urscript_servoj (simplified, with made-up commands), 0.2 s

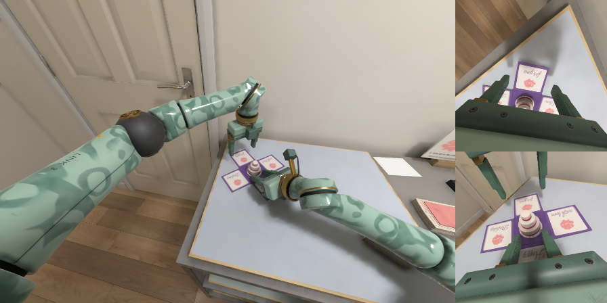R joints 64 36 -70 118 43 -63 -122, 556 -22 34, 63 54 -56, 65 -76 0, 41. L joints 99 6 -80 55 -141 115 51, 643 54 69, 5 3 -100, 65 -76 1, 86. Torso joints 208. Base. Camera 207 18 447, 72 16 -67, 21 -98 0
right: servoj([1.1177, 0.6258, -1.2152, 2.0576, 0.7422, -1.0971, -2.1259])
right: rq_move(159)
left: servoj([1.7277, 0.0976, -1.4044, 0.9573, -2.4611, 2.0090, 0.8893])
left: rq_move(56)
set_torso([0.208])
set_base([0.000, 0.000, 0.0000])

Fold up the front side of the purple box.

right: servoj([1.1172, 0.6234, -1.2194, 2.0501, 0.7453, -1.0981, -2.1287])
left: servoj([1.7300, 0.0961, -1.4048, 0.9441, -2.4589, 2.0071, 0.8792])
set_base([0.000, 0.000, -0.0001])
